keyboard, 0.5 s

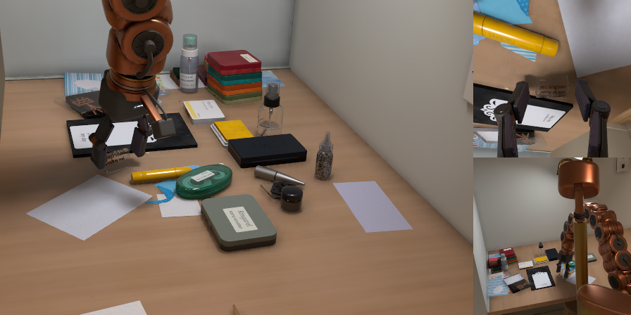R -156 454 901, -20 95 23, -75 0 -66, 58. Camera 1236, 2 45 89, 100 -5 0

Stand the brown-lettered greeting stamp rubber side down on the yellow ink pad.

> d5 f5 s5 i15 j13
